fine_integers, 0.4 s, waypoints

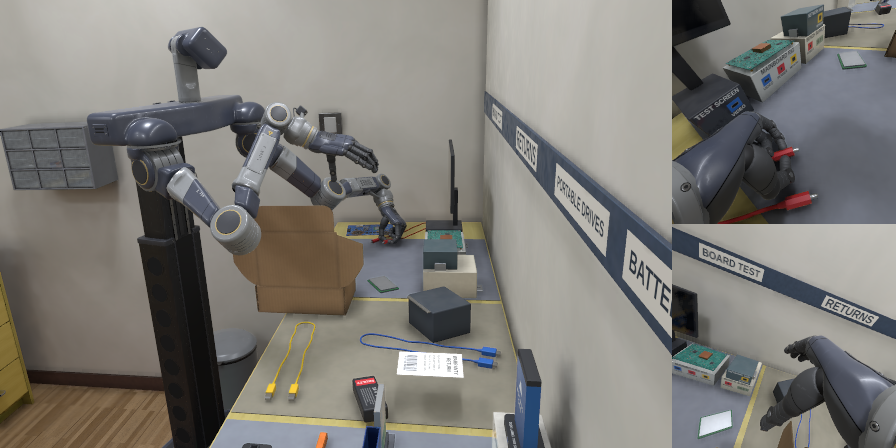R 507 35 371, 24 38 -89, 94 13 31, 96, tips 15 -12 123, 21 106 124, 4 106 125, -13 107 122, -28 104 102. L 424 490 6, -13 -39 -91, -95 32 0, 1, tips 17 -33 106, 20 -55 108, 6 -44 65, -10 -40 58, -21 -40 53. Base. Camera 1058 -1208 656, -42 86 -30, 90 42 -6
50681,3541,37137,-19096,-23248,-7065,9600,1494,-1202,12307,2111,10564,12424,394,10633,12533,-1255,10668,12163,-2815,10435,10223,42403,49026,595,16184,-22606,3466,88,1715,-3337,10650,1986,-5496,10840,638,-4353,6497,-966,-4043,5796,-2130,-3998,5266,0,0,0

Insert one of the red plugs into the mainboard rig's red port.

50630,3551,37169,-19098,-23238,-7083,9600,1492,-1201,12307,2112,10562,12425,393,10631,12533,-1256,10666,12164,-2816,10434,10224,42970,47862,5055,18172,-21265,3873,0,1845,-3717,10363,1986,-4796,10440,638,-4453,6297,-966,-4143,5596,-2076,-4014,5262,11,1,6
